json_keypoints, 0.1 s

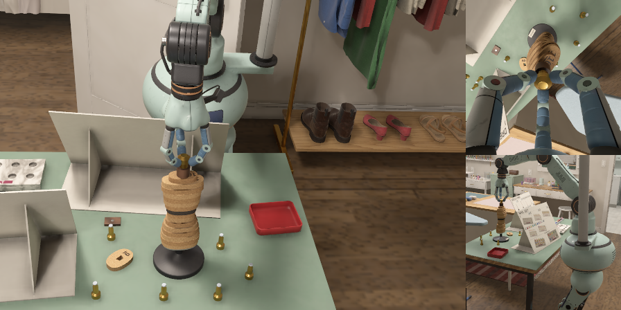R 595 -80 301, 1 0 -100, 99 16 1, 19, tips 0 -19 146, 15 9 146, -15 8 146. Base. Camera 1527 -155 991, -80 15 -58, 12 99 9
{"arm": {"points": [593.2, -80.8, 421.3, 575.2, -83.3, 301.1, 614.0, -77.1, 301.6], "thumb": [0.0, -18.6, 145.7], "index": [14.9, 9.3, 146.2], "middle": [-14.8, 8.1, 146.0]}, "base": [0.0, 0.0, 0.000]}

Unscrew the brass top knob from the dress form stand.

{"arm": {"points": [594.0, -80.4, 420.3, 584.7, -87.5, 300.3, 604.4, -73.0, 300.4], "thumb": [0.0, 5.8, 131.7], "index": [-15.6, -9.7, 122.2], "middle": [15.7, -8.9, 123.0]}}
